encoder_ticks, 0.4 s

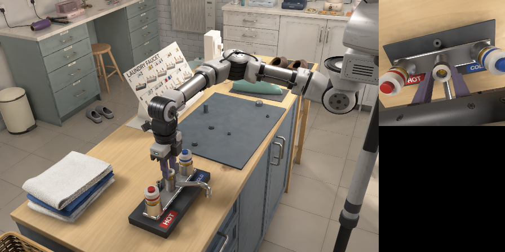R joints -7 102 -94 81 -77 88 84, 638 434 131, 0 -1 -100, 6 -100 1, 33. Torso joints 669. Base. Camera 106 1108 838, 46 -70 -54, -85 -52 -5
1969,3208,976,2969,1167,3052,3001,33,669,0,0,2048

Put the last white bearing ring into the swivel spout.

1971,3202,972,2972,1162,3044,3001,0,669,0,0,2048
